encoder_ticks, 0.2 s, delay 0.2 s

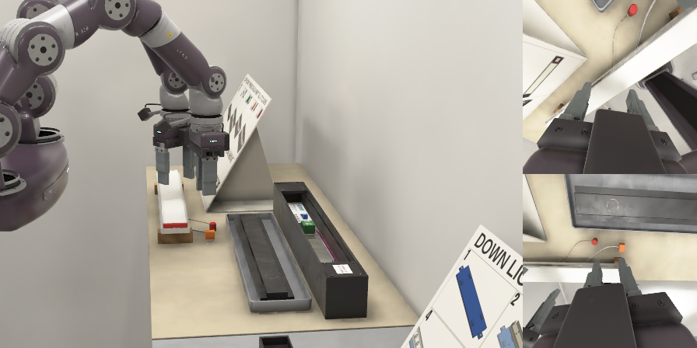R joints -36 37 16 80 0 48 18, 434 83 959, -1 -1 -100, 31 -95 1, 32. L joints 7 11 30 114 0 26 -52, 364 228 945, -1 0 -100, -70 -71 1, 66. Torso joints 721. Base. Camera 469 -1606 1430, 5 97 -25, 100 -4 1
1637,2465,2227,2962,2045,2595,2255,32,2132,2168,2392,3341,2050,2345,1454,66,721,0,0,2048

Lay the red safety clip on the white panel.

1609,2567,2219,2875,2048,2583,2403,32,2166,2163,2409,3360,2044,2309,1066,66,721,0,0,2048
